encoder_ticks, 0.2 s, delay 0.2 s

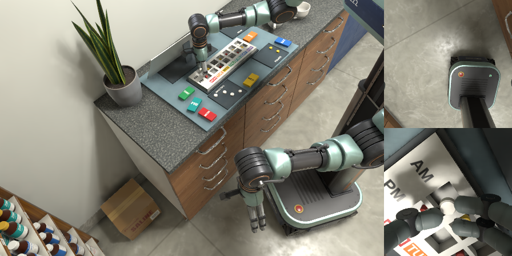R joints 13 23 79 20 -92 87, 485 -412 52, 1 -5 -100, -2 -100 5, 8, tips 0 -13 130, 12 14 130, -12 11 130. L joints 20 1 87 1 -108 90, 522 242 124, 0 0 -100, 0 -100 0, 126, tips 0 75 145, 12 -74 147, -12 -74 147. Torso joints 932. Base. Camera 651 485 918, -4 -57 -82, -96 25 -13
2197,2311,2942,2271,1005,3035,8,0,-13,130,12,14,130,-12,11,130,2280,2056,3043,2055,821,3071,126,0,75,145,12,-74,147,-12,-74,147,932,0,0,2048

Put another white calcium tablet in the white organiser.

2195,2307,2941,2268,1007,3035,5,0,-11,129,12,11,129,-12,11,129,2281,2056,3042,2055,822,3071,126,0,75,145,12,-74,147,-12,-74,147,932,0,0,2048
